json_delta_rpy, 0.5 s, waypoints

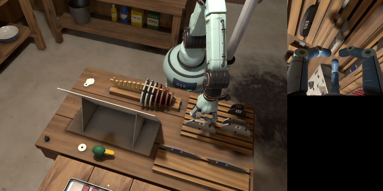R 403 120 978, 0 -1 -100, 100 2 0, 20, tips 0 -19 133, 16 9 133, -15 9 132. Base. Camera 1077 29 1882, -61 -17 -77, -29 96 2

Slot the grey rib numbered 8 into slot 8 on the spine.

{"arm": {"position": {"x": 3.4, "y": 7.9, "z": -14.4}, "rotation": {"roll": 0.5, "pitch": -0.3, "yaw": -0.4}, "thumb": {"thumb_x": 0.0, "thumb_y": 0.6, "thumb_z": -0.1}, "index": {"index_x": 0.1, "index_y": 0.0, "index_z": -0.1}, "middle": {"middle_x": -0.1, "middle_y": 0.0, "middle_z": -0.1}}, "base": {"forward": -0.2, "left": -0.3, "turn_left": 0.0}}
